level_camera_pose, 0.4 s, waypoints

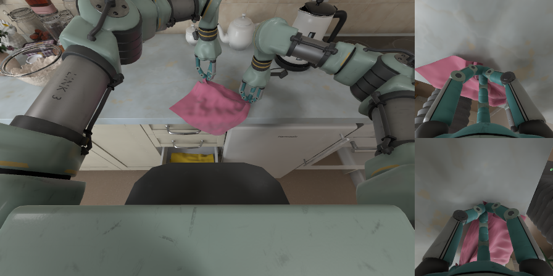R 172 458 452, 1 100 4, -50 4 -87, 1, tips 0 -5 148, 9 6 148, -9 4 148. L 2 413 529, 0 100 0, 51 0 86, 0, tips 0 3 147, 7 -3 147, -6 -5 146. Base. Head 0 60. Camera 1385, 0 87 50, 100 0 0
R543615363501600504450504413001t500500500i500500500m500500500 L500603382500600500551500586000t500500500i500500500m500500500 B500500500 E500500

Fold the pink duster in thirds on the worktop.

R543616363502600503450504413049t500536471i461477459m541478458 L500603382500600500551500586053t500467473i460522459m538524460
